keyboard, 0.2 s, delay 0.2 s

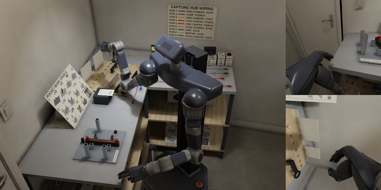R -324 958 1900, 4 55 83, -99 -11 12, 15, tips 15 31 124, 23 61 125, 6 61 125, -10 43 56, -22 42 51. L -135 1222 930, -45 80 38, 86 28 43, 96, tips 15 12 123, 23 -106 124, 6 -106 125, -10 -40 66, -21 -39 60. Base. Camera 1260, -3 60 80, 100 5 0

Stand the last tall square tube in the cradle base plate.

R> d6 r1 s46 x15
